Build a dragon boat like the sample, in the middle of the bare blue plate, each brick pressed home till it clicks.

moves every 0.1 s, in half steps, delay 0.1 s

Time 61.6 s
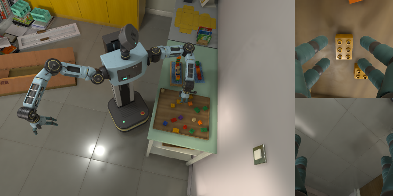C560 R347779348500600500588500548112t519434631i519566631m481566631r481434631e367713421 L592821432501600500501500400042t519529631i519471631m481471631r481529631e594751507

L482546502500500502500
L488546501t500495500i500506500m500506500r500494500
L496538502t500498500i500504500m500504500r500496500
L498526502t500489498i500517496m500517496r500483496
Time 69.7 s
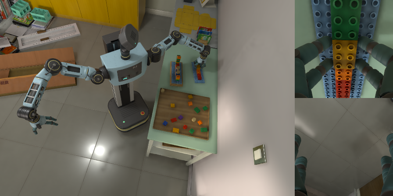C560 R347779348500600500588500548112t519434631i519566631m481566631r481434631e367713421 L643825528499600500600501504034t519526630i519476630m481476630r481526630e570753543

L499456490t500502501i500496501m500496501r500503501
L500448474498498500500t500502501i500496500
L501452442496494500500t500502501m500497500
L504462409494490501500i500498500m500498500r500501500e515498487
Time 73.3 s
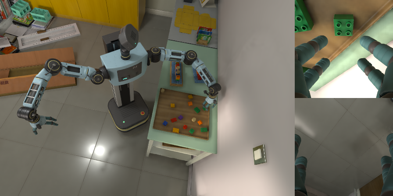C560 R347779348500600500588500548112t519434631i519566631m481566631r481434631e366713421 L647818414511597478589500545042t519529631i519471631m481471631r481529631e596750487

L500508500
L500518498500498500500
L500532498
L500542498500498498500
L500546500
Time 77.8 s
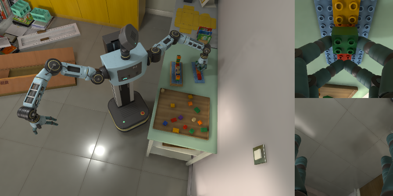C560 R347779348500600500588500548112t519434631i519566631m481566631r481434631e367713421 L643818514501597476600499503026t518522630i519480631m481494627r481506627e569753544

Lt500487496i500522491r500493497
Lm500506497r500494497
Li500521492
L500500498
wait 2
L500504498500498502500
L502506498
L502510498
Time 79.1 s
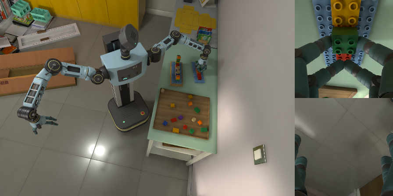C560 R347779348500600500588500548112t519434631i519566631m481566631r481434631e367713421 L643821513501597476600500504026t518522630i519480631m481494627r481506627e570754543

L500512502
L500510500
L500510500
L498510500
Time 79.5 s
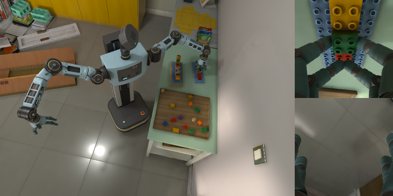C560 R347779348500600500588500548112t519434631i519566631m481566631r481434631e367713421 L643823514501597476600500504026t518522630i519480631m481494627r481506627e570754543

L498510500
hold
hold
Li499521492
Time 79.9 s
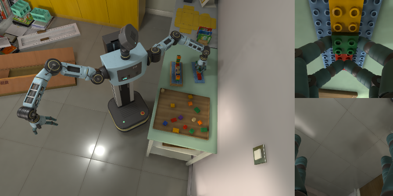C560 R346779348500600500588500548112t519434631i519566631m481566631r481434631e367713421 L643824514501597476600500504025t518522630i519480631m481494627r481506627e570754543

L500506502i499522492m500507497r500493497
Li499522492
Lt501486496i499522492
L500504502i499522492
L500496502i498521492
L500494504t500487496i498521492m500506497
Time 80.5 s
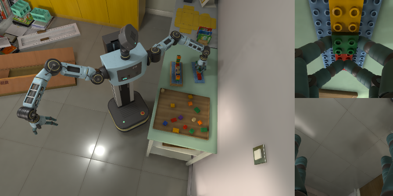C560 R346779348500600500588500548112t519434631i519566631m481566631r481434631e367713421 L643823514501597476600500504026t519522631i519480631m481494627r481506627e570754543

Li498521492r500494497
L498498502i498521492m500505497
L498502500i498520492
L498506500t500488496i498520492r500495497
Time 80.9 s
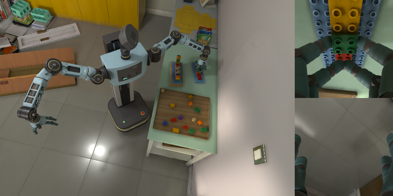C560 R347779348500600500588500548112t519434631i519566631m481566631r481434631e367713421 L643823514501597476600500504026t519522631i519480631m481494627r481506627e570754543

L500508500i498520492
L500508500t500487496i498521492m500506497r500494497
Li498522491m500507497r500493497
Lt500486495i498523490m500508496r500492496
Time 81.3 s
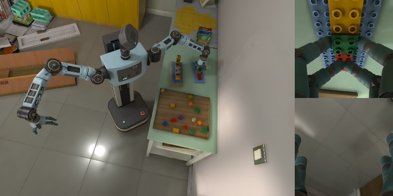C560 R346779348500600500588500548112t519434631i519566631m481566631r481434631e367713421 L643824514501597476600500504025t519522630i519480631m481494626r481506627e570754543

Li498523490
Lt500486496i498523491
Lt500485496i498524491m500509496r500491496
L500506500t500481493i498529486m500514492r500486492
L502510500t500474489i499537478m500522485r500478485
L502516500t500474488i499538477m500523484r500477484
L500522500t500473488i499539477m500523484r500476484
L500524500i499539476
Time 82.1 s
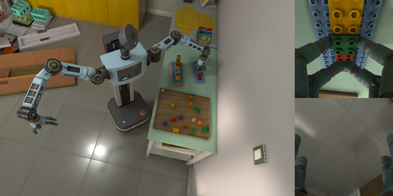C560 R346779348500600500588500548112t519434631i519566631m481566631r481434631e367713421 L643825514501597476600500504024t519521630i519480630m481495626r481505626e570754543

L500522500i499539476
Lt500473488i500539477
hold
hold
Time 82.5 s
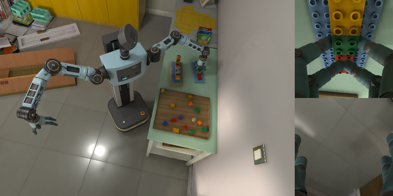C560 R346779348500600500588500548112t519434631i519566631m481566631r481434631e367713421 L643825514501597477600499504024t518522630i519481630m481495626r481505626e571754543

L500512500t500479492i500530485m500518489r500482489
L500504498t500493498i500511497m500506497r500494497
L500500498t500501500i500499500m500499500r500501500e490506505
L500498496t500503500i500497500m500497500r500503500
Lt500504500i500495500m500495500r500504500
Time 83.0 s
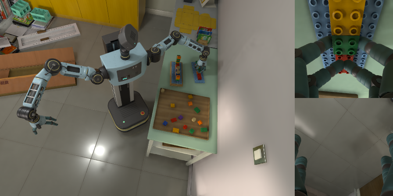C560 R347779348500600500588500548112t519434631i519566631m481566631r481434631e367713421 L643825514501597477600500504028t518524630i519479630m481493627r481507627e570754543

L498496498t500502500i500498500m500491501r500509501
L498484500t500504501i500495501m500486503r500514503
L498470498t500501501m500486504r500514504
L495456490m500488503r500512503
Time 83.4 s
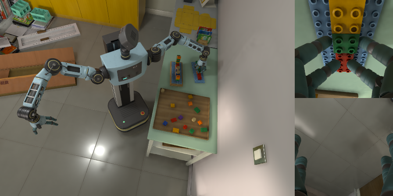C560 R347779348500600500588500548112t519434631i519566631m481566631r481434631e366713421 L643824514501597476600500504036t518528631i519475631m481483628r481517628e569754544

L490448475500504500500i500498500m500492502r500508502
L477452446502516500500m500495501r500505501
L466462415504528500500t500501500i500499500e504494498
L456476390504540500500r500502500e517494488
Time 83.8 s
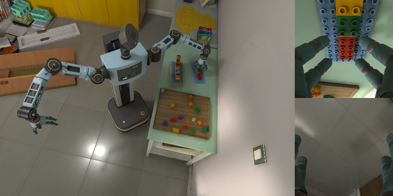C560 R347779348500600500588500548112t519434631i519566631m481566631r481434631e366713421 L641816509500597477600500500038t518527631i519473631m481473631r481526631e569752544

L448488374506546499500m500499500e522500482
L446498368506548499500
L446502366506548499500
L444504367504548500500
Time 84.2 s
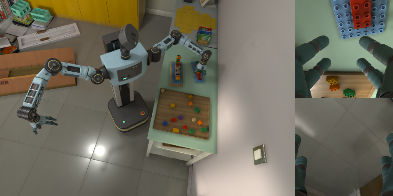C560 R347779348500600500588500548112t519434631i519566631m481566631r481434631e366713421 L631814486495598482596500472039t518528631i519472631m481472631r481528631e573751541

L444504367504548500500
L444504365504548500500
L444504365504548498500
L444506367504548498500
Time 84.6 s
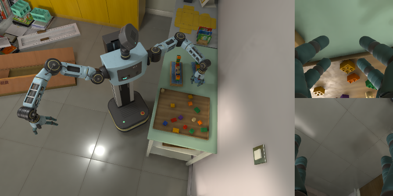C560 R347779348500600500588500548112t519434631i519566631m481566631r481434631e366713421 L622815464491599487585500447039t518528631i519472631m481472631r481528631e582750532

L444506367504548496500
L444504367504548496500
L444504367502548496500
L444504367502548496500
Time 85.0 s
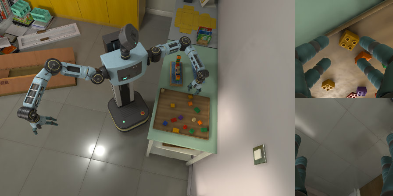C560 R347779348500600500588500548112t519434631i519566631m481566631r481434631e366713421 L615816445491599492570501429039t518528631i519472631m481472631r481528631e591749517

L444504369502548496500
L444504369501548494500
L442504369501548494500e520496372
L442504369501548494500e510494365
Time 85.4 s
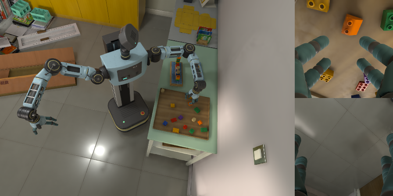C560 R347779348500600500588500548112t519434631i519566631m481566631r481434631e366713421 L606816423491600496548501412039t518528631i519472631m481472631r481528631e596750497

L442502369499548494500
L444502369499548494500
L444504369499548494500
L444504369499548492500
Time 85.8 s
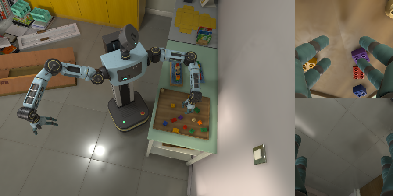C560 R347779348500600500588500548112t519434631i519566631m481566631r481434631e367713421 L596817401494600499522501403039t518528631i519472631m481472631r481528631e595749474

L444504369497548492500
L446504372497546492500
L449504380497542494500
L456502396497536494500
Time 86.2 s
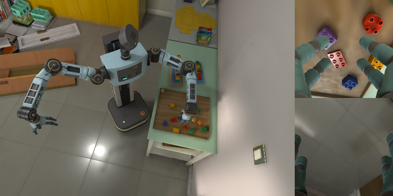C560 R347779348500600500588500548112t519434631i519566631m481566631r481434631e367713421 L586818377498600501493501400039t518528631i519472631m481472631r481528631e586751453

L464502415498528496500
L474502438
L484500459498508498500
L492500479
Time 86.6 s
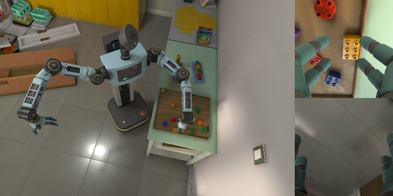C560 R346779348500600500588500548112t519434631i519566631m481566631r481434631e367713421 L581819366499600501481501402039t518528631i519472631m481472631r481528631e576753440

hold
hold
L500498502498500500500
hold
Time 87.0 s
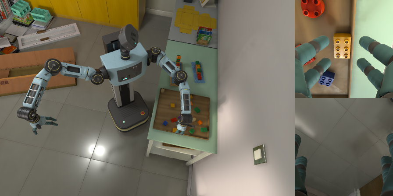C560 R347779348500600500588500548112t519434631i519566631m481566631r481434631e367713421 L580819363499600500480500402039t518528631i519472631m481472631r481528631e574753439

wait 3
L502500504
L505500506
hold
hold
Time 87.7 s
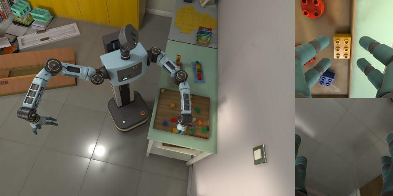C560 R347779348500600500588500548112t519434631i519566631m481566631r481434631e366713421 L581819364499600500480500402039t518528631i519472631m481472631r481528631e575753440

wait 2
L494504505
L487512507
L479526510
L477538512
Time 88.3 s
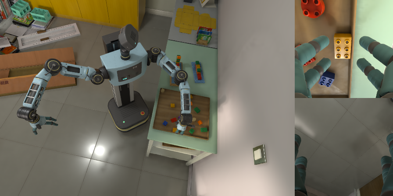C560 R347779348500600500588500548112t519434631i519566631m481566631r481434631e366713421 L579820364500600500480500402039t518528631i519472631m481472631r481528631e575753440

L483544512500502500500
L493542513
L500528522
L505516534500500498500
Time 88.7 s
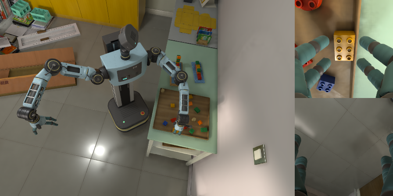C560 R347779348500600500588500548112t519434631i519566631m481566631r481434631e366713421 L577827366500600500479500402039t518528631i519472631m481472631r481528631e576756441

L508508539
L507508535
L504512520
L503514508
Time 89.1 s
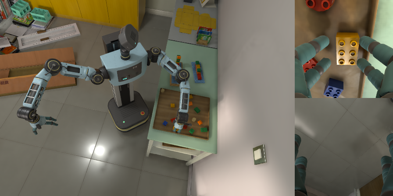C560 R347779348500600500588500548112t519434631i519566631m481566631r481434631e366713421 L578829371501600500480500402039t518528631i519472631m481472631r481528631e580756446

L500510500
hold
hold
Lt500494500i500505500m500505500r500494500
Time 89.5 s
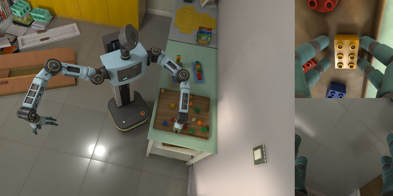C560 R347779348500600500588500548112t519434631i519566631m481566631r481434631e366713421 L578830371500600500479500402039t518528631i519472631m481472631r481528631e580757446

Lt500490500r500490500
Lt500495500m500505500r500495500
Lt500495500i500505500m500505500r500495500
Lt500495499i500508498m500508498r500493498
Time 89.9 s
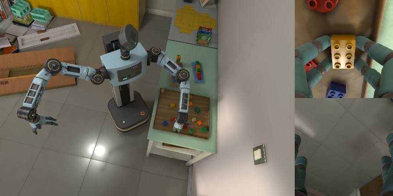C560 R347779348500600500588500548112t519434631i519566631m481566631r481434631e366713421 L578830371500600500479500402028t518521631i519476631m481477631r481522631e580757446

Lt500485494i500523491m500523491r500477491
Lt500476489i500536482m500535482r500464481
Li500536481m500536481r500464480
Li500535482m500535482r500466482
Lr500467482
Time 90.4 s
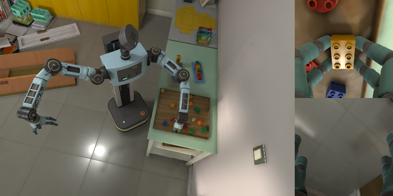C560 R347779348500600500588500548112t519434631i519566631m481566631r481434631e366713421 L578830371500600500479500402025t518519630i519478631m481478631r481519631e580757445

Lt500479490m500534482
L500486502
L503470506
L508450517500494500500
L517438537500486500500t500478490i500536481m500536481r500466481
L532440569500474500500t500477490i500537480m500537480r500465480e548460566
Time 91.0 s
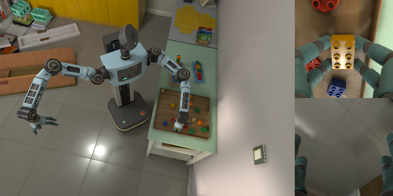C560 R346779348500600500588500548112t519434631i519566631m481566631r481434631e366713421 L579825372501600500481500402025t518519630i519478631m481478631r481519630e582754448

L547450596500464502500
L555466620500456502500
L560480631500450502500
L562492635502448502500
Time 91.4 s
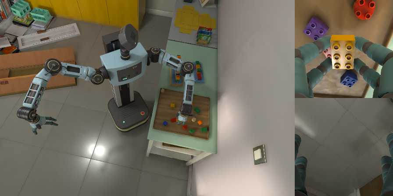C560 R347779348500600500588500548112t519434631i519566631m481566631r481434631e366713421 L586817387501600499500499400025t518519630i519478631m481478631r481519630e592749465

L565496637502448502500
L565498637502448502500
L563498637502448500500
L563498637502448500500
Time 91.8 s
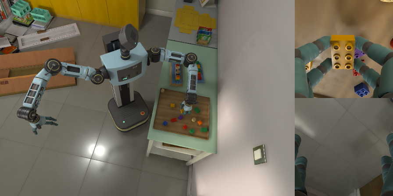C560 R347779348500600500588500548112t519434631i519566631m481566631r481434631e366713421 L596817408500600499529499404025t518519630i519478631m481478631r481519630e596748487

L563498637502448500500
L565498637502448502500
L565498637502448502500
L565498637502450502500
